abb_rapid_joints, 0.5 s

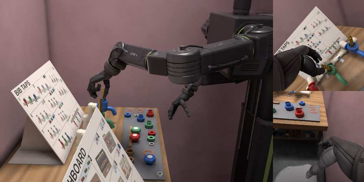R joints -54 2 10 136 24 -55 30, 207 -198 -25, -3 54 -84, 84 -44 -31, 81, tips 13 -10 103, 18 89 104, 3 90 105, -11 90 102, -24 88 86. L joints 81 27 -89 91 52 -64 57, 599 40 180, 0 0 -100, -97 26 0, 22, tips 13 -22 105, 20 -57 106, 6 -57 105, -8 -34 53, -18 -34 47. Torso joints 758. Camera 573 1100 570, -11 -94 -33, -99 10 3
T_ROB_R: MoveAbsJ [-54.0,2.3,9.9,135.9,24.1,-54.9,30.3], vmax, fine, tool0;
T_ROB_R: g_MoveTo 80.6;
T_ROB_R: Set_thumb [12.6,-10.4,103.3];
T_ROB_R: Set_index [17.7,89.0,104.3];
T_ROB_R: Set_middle [3.3,89.6,105.3];
T_ROB_R: Set_ring [-10.5,89.9,102.2];
T_ROB_R: Set_little [-23.7,87.8,85.8];
T_ROB_L: MoveAbsJ [81.3,27.4,-89.2,91.2,51.7,-63.8,56.9], vmax, fine, tool0;
T_ROB_L: g_MoveTo 22.3;
T_ROB_L: Set_thumb [12.6,-21.8,104.5];
T_ROB_L: Set_index [19.8,-56.8,105.5];
T_ROB_L: Set_middle [5.7,-56.5,105.1];
T_ROB_L: Set_ring [-8.1,-34.3,52.5];
T_ROB_L: Set_little [-18.4,-33.5,46.5];
Set_torso [758.3];

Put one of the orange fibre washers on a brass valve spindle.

T_ROB_R: MoveAbsJ [-53.9,2.3,9.9,135.8,24.1,-54.9,30.3], vmax, fine, tool0;
T_ROB_L: MoveAbsJ [82.6,27.5,-89.8,91.4,52.8,-63.9,57.0], vmax, fine, tool0;
T_ROB_L: g_MoveTo 22.1;
T_ROB_L: Set_thumb [12.6,-22.0,104.6];
T_ROB_L: Set_index [20.3,-57.3,105.5];
T_ROB_L: Set_middle [5.7,-57.1,105.2];
T_ROB_L: Set_ring [-8.1,-34.3,55.0];
T_ROB_L: Set_little [-17.6,-32.5,49.8];
